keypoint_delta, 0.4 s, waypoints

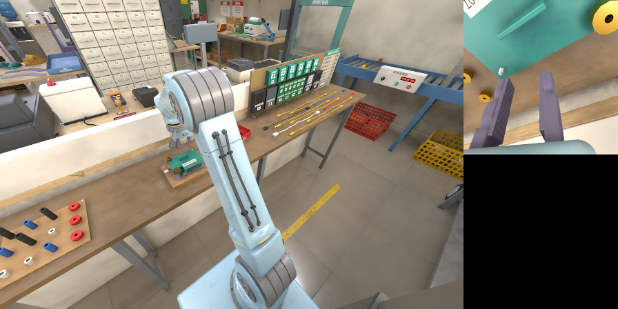R -210 460 554, 1 100 0, -95 1 -30, 29. Base. Camera 541, 0 67 74, 100 0 0

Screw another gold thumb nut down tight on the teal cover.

R559524563475500524523500477 B500500500
